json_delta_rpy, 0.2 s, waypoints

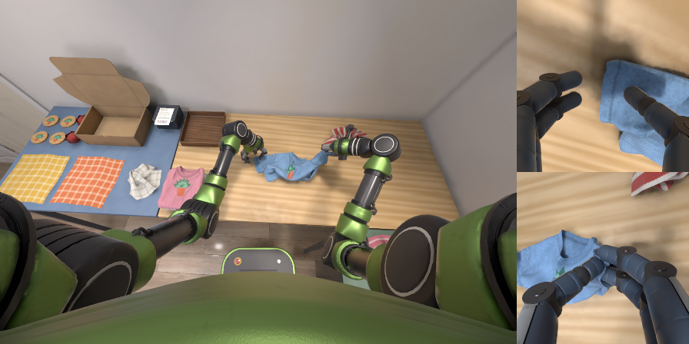R 542 -291 173, 46 14 -88, -12 -97 -21, 0, tips 0 -7 145, 12 4 147, -12 2 147. L 583 21 39, 0 1 -100, 22 -98 -1, 40, tips 0 29 145, 12 -28 146, -12 -28 146. Base. Head 0 63. Camera 97 -1 852, 45 0 -89, 0 -100 0

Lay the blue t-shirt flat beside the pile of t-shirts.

{"right": {"position": {"x": -0.1, "y": 0.2, "z": 0.1}, "thumb": {"thumb_x": 0.0, "thumb_y": 28.7, "thumb_z": -18.1}, "index": {"index_x": 0.0, "index_y": -23.7, "index_z": -13.6}, "middle": {"middle_x": 0.0, "middle_y": -23.6, "middle_z": -14.2}}, "left": {"position": {"x": 0.0, "y": -1.6, "z": -15.8}, "rotation": {"roll": -0.1, "pitch": -0.2, "yaw": 0.6}, "thumb": {"thumb_x": 0.0, "thumb_y": 0.3, "thumb_z": 0.3}, "index": {"index_x": 0.0, "index_y": -0.1, "index_z": -0.1}, "middle": {"middle_x": 0.0, "middle_y": -0.1, "middle_z": -0.1}}}
